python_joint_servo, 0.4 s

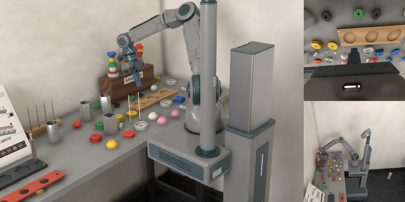R joints -134 -50 -121 93 -41 81 18, 538 -87 114, -29 -3 -96, 10 -100 1, 0. Torso joints 499. Base. Camera -842 1127 789, 67 -63 -39, -70 -71 -5
arm.servo_j([-2.347, -0.880, -2.119, 1.622, -0.720, 1.407, 0.320])
arm.gripper.move(0.000)
torso.move(0.499)
base.move(0.000, 0.000, 0.000)

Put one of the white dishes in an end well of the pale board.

arm.servo_j([-2.239, -0.878, -2.107, 1.798, -0.857, 1.390, 0.088])
